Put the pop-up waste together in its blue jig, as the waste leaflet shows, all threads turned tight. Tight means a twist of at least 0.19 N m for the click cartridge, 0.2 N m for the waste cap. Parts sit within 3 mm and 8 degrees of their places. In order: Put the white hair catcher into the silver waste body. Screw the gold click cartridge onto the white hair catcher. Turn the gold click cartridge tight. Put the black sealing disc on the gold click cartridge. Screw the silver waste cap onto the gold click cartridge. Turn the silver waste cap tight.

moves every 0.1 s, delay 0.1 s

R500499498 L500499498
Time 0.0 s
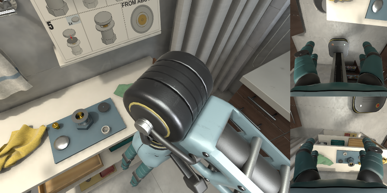C555 R507586272500600500417500444112t519434631i519566631m481566631r481434631e558564225 L392586239500600500583500556112t519566631i519434631m481434631r481566631e363542169

B501498500
B502493500
L500500499 B504486500
B507478500
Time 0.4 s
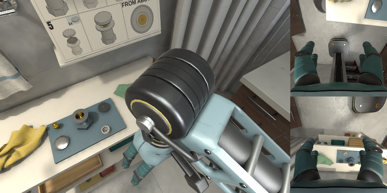C555 R508585273500600500417500444112t519434631i519566631m481566631r481434631e559564226 L393586240500600500583500556112t519566631i519434631m481434631r481566631e364542170

B509471500
B511465501
R501500500 B513459501
B514454501
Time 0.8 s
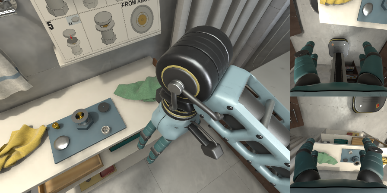C555 R517586285500600500418500443112t519434631i519566631m481566631r481434631e566564236 L402587252500600500582500557112t519566631i519434631m481434631r481566631e372543180

B515450500
B517445500
B518442501
B519440501
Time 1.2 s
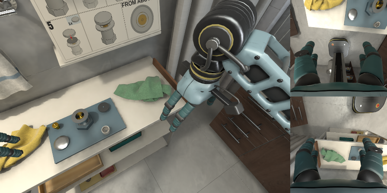C555 R532585303500600500418500443112t519434631i519566631m481566631r481434631e580564254 L417586270500600500582500557112t519566631i519434631m481434631r481566631e386542197

B519438501
B519437501
B519438501
B519439500
